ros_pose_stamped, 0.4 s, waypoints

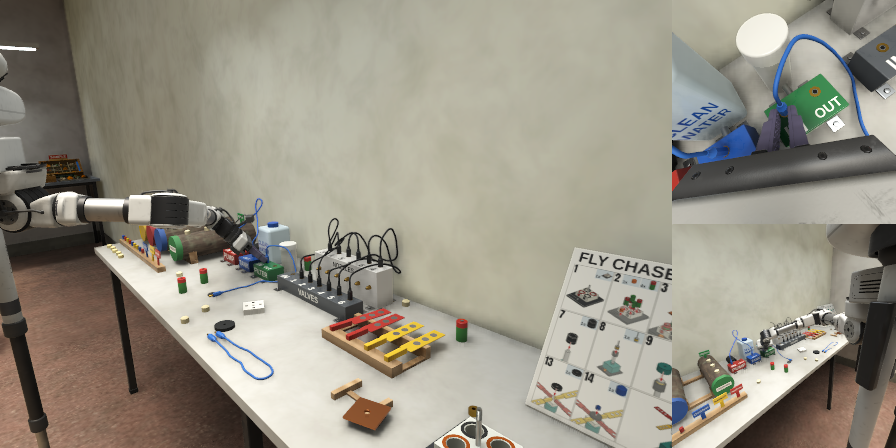R 865 191 60, 70 -8 -71, -11 -99 0, 12. Base. Camera 597 -1282 504, 34 91 -22, 93 -36 -4
pose: {position: {x: 0.8650, y: 0.1913, z: 0.0600}, orientation: {x: 0.924, y: -0.049, z: 0.378, w: 0.021}}
gripper: {position: 0.0125}
base: {forward: 0.0000, left: 0.0000, turn_left: 0.000}

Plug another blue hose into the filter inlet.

pose: {position: {x: 0.8652, y: 0.1916, z: 0.0615}, orientation: {x: 0.924, y: -0.049, z: 0.379, w: 0.020}}
gripper: {position: 0.0000}
